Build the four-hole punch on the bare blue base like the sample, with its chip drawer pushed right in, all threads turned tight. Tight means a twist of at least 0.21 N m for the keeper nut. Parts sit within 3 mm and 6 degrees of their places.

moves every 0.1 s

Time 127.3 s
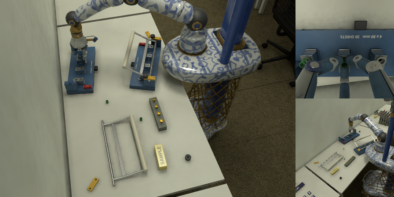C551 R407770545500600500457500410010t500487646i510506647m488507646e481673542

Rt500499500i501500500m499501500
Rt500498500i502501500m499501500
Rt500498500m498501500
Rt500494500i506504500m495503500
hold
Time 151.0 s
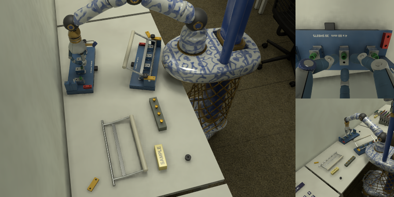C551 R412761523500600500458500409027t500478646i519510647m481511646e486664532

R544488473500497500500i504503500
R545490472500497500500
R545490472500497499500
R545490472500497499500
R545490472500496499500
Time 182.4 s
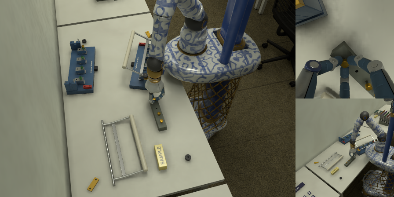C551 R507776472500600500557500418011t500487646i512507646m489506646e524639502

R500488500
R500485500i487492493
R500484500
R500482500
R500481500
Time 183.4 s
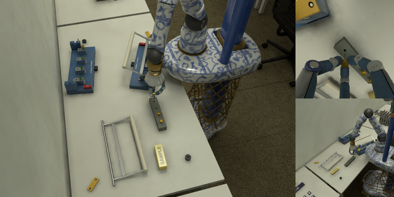C551 R507764472500600500557500418010t500487646i512507646m489506646e529633510

R500496500
hold
hold
hold
B502504500
B507514499
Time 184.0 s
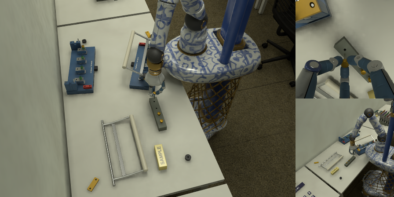C551 R507763472500600500557500418010t500487646i512507646m489506646e529632510

B512526499
B514530499
B510523499
B504510499
hold
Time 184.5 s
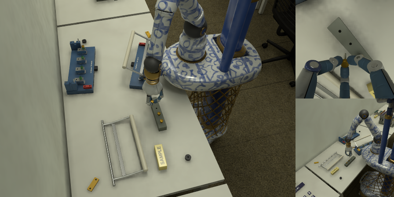C551 R504764459500600500556500417010t500487646i512507646m489506646e527632497

hold
hold
hold
hold
R497499502500501500500
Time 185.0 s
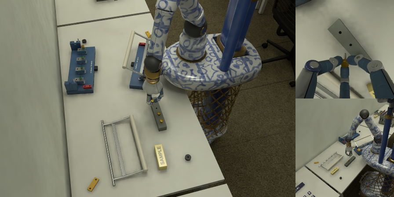C551 R505763459500600500556500417010t500487646i512507646m489506646e527632498

R479497508500506500500
R460495516500511500500i486493492m513493493
R452494521500513500500
R451494523500514500500
R452494524500513500500
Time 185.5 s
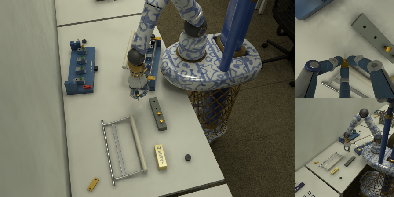C551 R485761468500600500539500408010t500487646i512507646m489506647e520633503

R453494525500512500500
R455494527500512501500
R456494528500513501500
R457494529501512500500
R456494531501512500500
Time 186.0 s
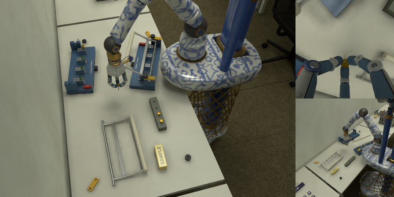C551 R462758482500600500518500402010t500487646i512507646m489506647e510637510

R458495533500512501500
R460495534500512501500
R461494536500512501500
R462495536500511501500
R463495538500511501500
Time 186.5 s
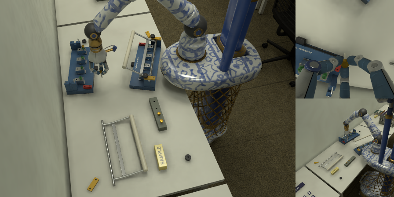C551 R437755503500600500493500400010t500487646i512507646m489506647e500643517

R465495539500511500500
R467494540501511500500
R468495541501511501500
R469495542500511501500
R470495544500510501500
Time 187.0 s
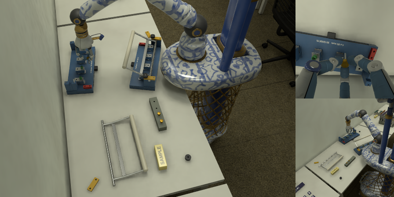C551 R418752526501600500472500404010t500487646i512507646m489506647e491652526

R473497542500510501500
R477500538500509500500
R482505531500507500500
R487508523501506501500
R493505512i487492492m514494492
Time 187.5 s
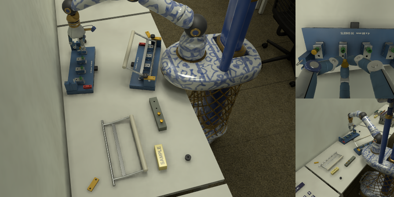C551 R407753545501600500458501409010t500487646i512507646m489506647e483664534

R498501504
hold
hold
R500506499
R500513498
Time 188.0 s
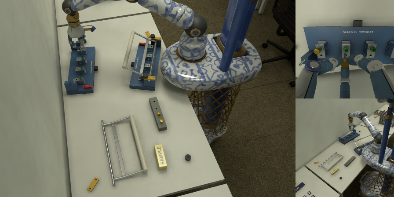C551 R406754546500600501457501410010t500487646i512507646m489507646e483665535

R500515498
R500514499e497505496
R501514500
R500512500
R500509500
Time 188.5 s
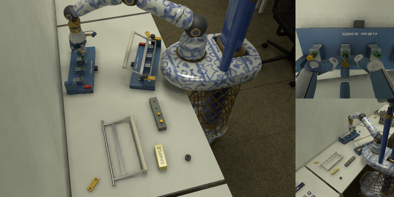C551 R406763545500600501457501410010t500487646i512507646m489507646e481668534

R500507500
R500504499
hold
hold
hold
R500503500
